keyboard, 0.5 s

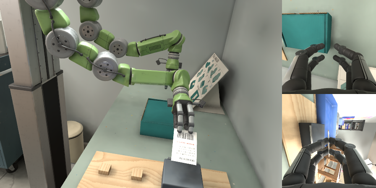R 173 384 581, -2 39 -92, 0 -92 -39, 0, tips 18 -6 146, 18 5 147, -18 5 146, -18 -6 146. L 185 412 1045, -4 97 -24, 15 24 96, 23, tips 19 20 147, 18 -19 147, -18 -20 147, -18 20 147. Base. Camera 1381, 3 41 91, 100 -7 0

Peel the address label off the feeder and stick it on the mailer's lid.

R> d2 w1 L> d1 f1 w1 B -3 -4 0.0
